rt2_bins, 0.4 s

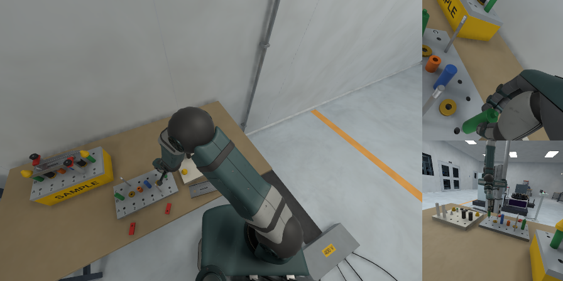R 373 436 117, 1 0 -100, 60 80 0, 14, tips 16 30 124, 24 60 125, 7 58 126. Base. Head 0 54. Camera 13 174 898, 59 0 -81, 0 -100 0

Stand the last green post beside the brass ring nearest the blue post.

0 124 129 120 127 129 130 255 128 128 128 128 128 128 128 128 128 128 128 128 128 128
